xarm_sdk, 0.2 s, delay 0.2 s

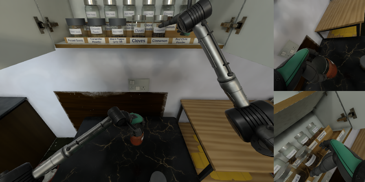R 655 -155 1498, 85 46 -25, 48 -88 2, 92, tips 15 -7 124, 21 100 125, 4 100 125, -13 100 122, -28 100 105. L 438 0 1009, 1 1 -100, -73 68 0, 65, tips 16 -9 124, 21 -89 126, 4 -90 125, -12 -83 121, -26 -82 111. Base. Head 0 36. Camera 89 0 1530, 81 0 -58, 0 -100 0
right.set_servo_cartesian([655.1, -155.2, 1498.1, 174.8, -75.2, 33.5])
right.set_gripper_position(817)
right.move_thumb(15.0, -7.0, 124.5)
right.move_index(21.4, 100.2, 125.1)
right.move_middle(4.0, 100.3, 125.4)
right.move_ring(-12.9, 100.2, 121.8)
right.move_little(-28.1, 100.0, 104.7)
left.set_servo_cartesian([438.5, 0.4, 1008.7, 180.0, 0.6, -133.0])
left.set_gripper_position(577)
left.move_thumb(15.5, -9.5, 124.5)
left.move_index(21.5, -89.3, 125.6)
left.move_middle(4.2, -90.0, 125.2)
left.move_ring(-12.5, -83.4, 121.4)
left.move_little(-26.5, -82.4, 111.0)
base.move(0.0, 0.0, 0.0)
head.move(-0.1, 35.5)

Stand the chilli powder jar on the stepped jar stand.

right.set_servo_cartesian([588.4, -159.3, 1412.4, 151.0, -78.8, 65.7])
right.set_gripper_position(819)
right.move_thumb(15.0, -6.8, 124.5)
right.move_index(21.4, 101.1, 125.6)
right.move_middle(4.0, 100.3, 125.3)
right.move_ring(-12.8, 100.4, 121.8)
right.move_little(-27.6, 99.4, 104.8)
left.set_servo_cartesian([433.2, -45.9, 1068.7, 180.2, 0.5, -144.8])
left.set_gripper_position(449)
left.move_thumb(16.5, -53.5, 112.5)
left.move_index(20.2, -61.4, 122.6)
left.move_middle(4.9, -73.4, 122.5)
left.move_ring(-12.5, -80.4, 121.4)
left.move_little(-27.5, -85.4, 109.0)
base.move(-0.1, 0.0, 0.0)
